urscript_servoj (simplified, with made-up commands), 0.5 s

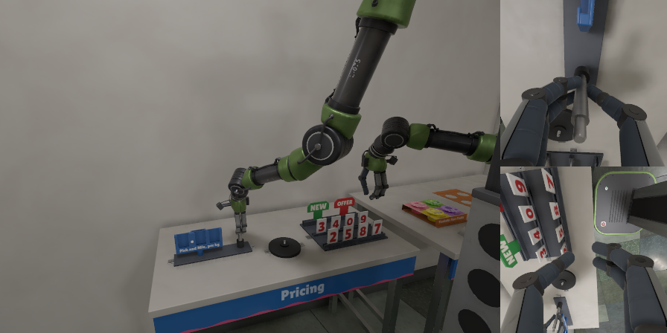R joints -56 -11 110 -31 -74 -127, 327 41 993, 0 0 -100, -100 -9 0, 23, tips 0 -21 145, 12 19 147, -12 19 147. L joints 40 12 56 37 -40 121, 471 496 828, 0 0 -100, 100 7 0, 5, tips 0 11 144, 12 -10 146, -12 -11 146. Torso joints 833. Base. Camera -411 597 1337, 95 -16 -27, -18 -98 -3
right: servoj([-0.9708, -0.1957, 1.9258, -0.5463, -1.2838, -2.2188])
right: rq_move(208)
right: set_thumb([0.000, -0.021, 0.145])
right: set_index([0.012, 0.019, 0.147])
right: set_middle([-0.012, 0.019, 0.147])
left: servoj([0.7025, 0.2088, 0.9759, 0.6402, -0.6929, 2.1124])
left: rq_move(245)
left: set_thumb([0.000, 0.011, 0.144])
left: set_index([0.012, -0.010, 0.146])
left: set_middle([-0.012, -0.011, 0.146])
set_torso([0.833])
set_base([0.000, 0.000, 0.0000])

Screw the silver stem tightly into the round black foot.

right: servoj([-0.9707, -0.1970, 1.9270, -0.5465, -1.2833, -2.2186])
right: set_index([0.012, 0.020, 0.147])
right: set_middle([-0.012, 0.020, 0.147])
left: servoj([0.6152, 0.0414, 1.3399, 0.4634, -0.8255, 2.3772])
left: rq_move(255)
left: set_thumb([0.000, 0.001, 0.140])
left: set_index([0.012, -0.003, 0.142])
left: set_middle([-0.012, -0.002, 0.143])
set_base([0.000, 0.000, -0.0001])
